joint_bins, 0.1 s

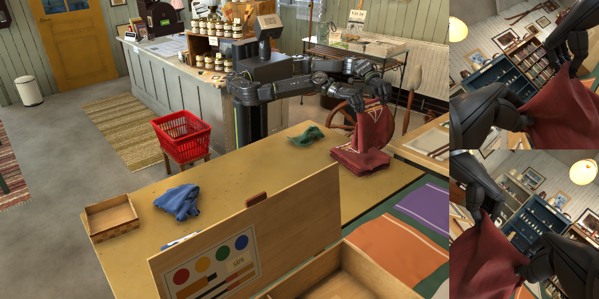R joints 100 23 -87 80 39 -47 62, 711 -12 279, 57 18 -81, 77 23 59, 3, tips 13 30 104, 18 46 107, 3 45 107, -10 36 101, -23 40 92. L joints 93 35 -77 81 51 -40 39, 721 105 279, 55 -21 -81, -75 29 -59, 2, tips 13 -31 105, 18 -46 106, 4 -45 107, -11 -37 102, -24 -40 92. Torso joints 608. Base. Camera 1533 -1090 888, -76 40 -52, 51 86 -8

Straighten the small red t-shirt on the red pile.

130 124 128 120 132 129 123 0 128 128 128 128 128 128 128 128 128 128 128 128 128 128 128 131 124 127 119 134 128 122 0 128 128 128 128 128 128 128 128 128 128 128 128 128 128 128 129 128 128 128
